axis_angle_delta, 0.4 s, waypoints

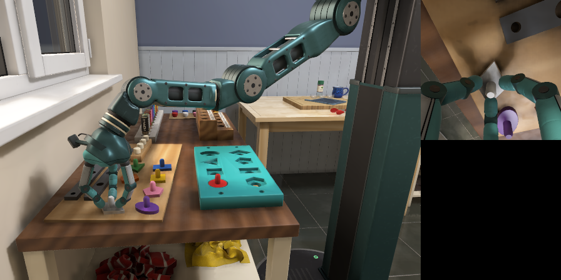R 673 245 835, 5 2 -100, -83 -56 -5, 26, tips 0 -21 152, 18 10 152, -19 11 152. Base. Camera 517 827 1154, -10 -95 -31, -99 11 1

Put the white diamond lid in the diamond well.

rotation: -0.58 0.81 -0.03 0.4; gripper: 1.4; thumb: 0.0 0.6 0.0; index: -0.6 -0.3 0.0; middle: 0.6 -0.3 0.0
base: 0.0 0.0 0.0
